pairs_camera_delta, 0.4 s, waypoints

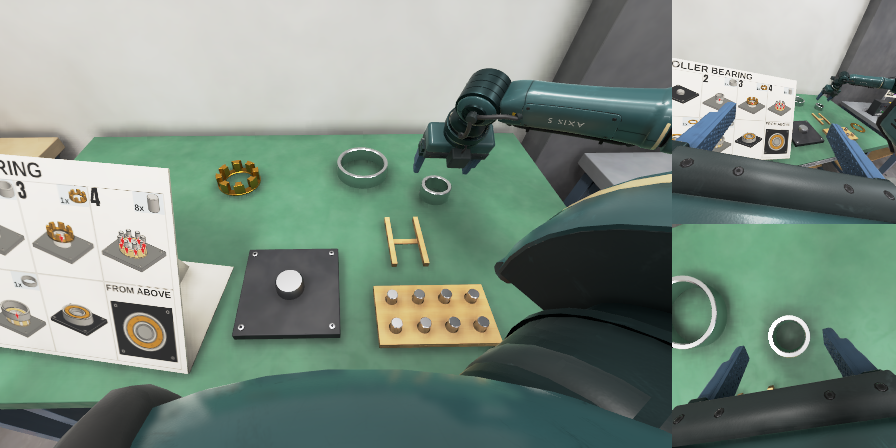R 219 -119 655, 3 30 95, 100 4 -4, 90. L -405 144 123, 41 -62 66, 91 28 -30, 110. Base. Head -31 48. Camera 497, 0 -67 -74

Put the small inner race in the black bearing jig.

R: position x=+6 y=+30 z=+52 rotation rx=+0.4 ry=-0.4 rz=-0.5 | L: position x=+0 y=+0 z=+0 | base forward=+0 left=+0 turn_left=+0.0 | head pan=+0.1 tilt=-0.1
